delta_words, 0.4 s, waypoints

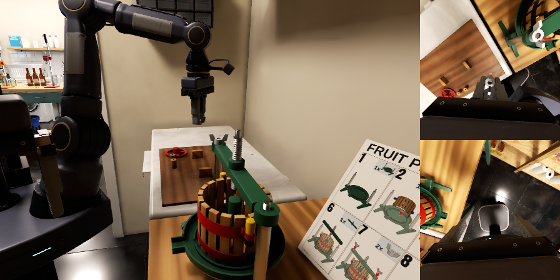R -218 157 189, 0 100 0, -76 0 -65, 110. L -32 173 680, 0 100 0, -43 0 -90, 20. Base. Camera 436, 0 33 94, 100 -1 0

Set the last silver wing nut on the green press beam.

R right 0 tipaway 0 L right 40 up 53 near 137 ccw 3 close 20 B500500500
